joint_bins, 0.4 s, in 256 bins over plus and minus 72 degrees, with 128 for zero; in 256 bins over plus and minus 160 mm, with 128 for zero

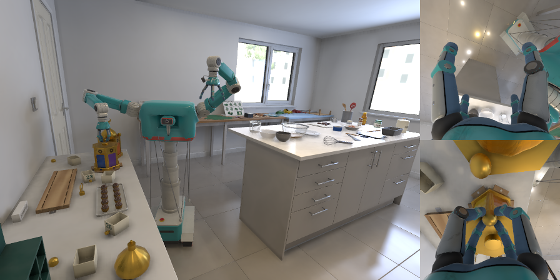R joints 77 105 -74 133 -78 78 160, 315 -397 172, 0 0 -100, 43 90 0, 24, tips 0 -19 122, 18 0 123, 0 19 123, -19 0 123. L joints 137 77 -95 88 -50 114 -47, 377 319 483, 0 0 -100, 0 -100 0, 126, tips 0 73 123, 73 0 123, 0 -73 123, -73 0 123. Torso joints 417. Base. Camera 1714 241 577, -96 5 -27, 4 100 4

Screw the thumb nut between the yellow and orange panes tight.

124 128 132 128 128 129 57 63 128 127 128 129 128 128 128 129 128 127 128 128 128 128 128 128 128 128 128 255 128 128 128 128 128 128 128 128 128 128 128 128 128 128 128 128
